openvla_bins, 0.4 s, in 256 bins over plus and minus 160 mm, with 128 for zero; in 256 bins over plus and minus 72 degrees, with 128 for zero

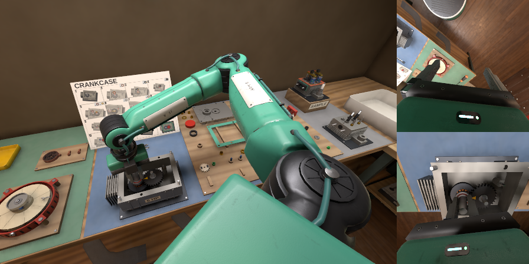R -212 153 590, 0 74 67, 89 -31 34, 21. L -518 157 77, 0 74 67, -66 51 -56, 110. Base. Head -49 42. Camera 596, 0 -74 -67

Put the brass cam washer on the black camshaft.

128 125 125 128 128 128 49 129 128 127 128 128 128 255 128 128 128 128 128
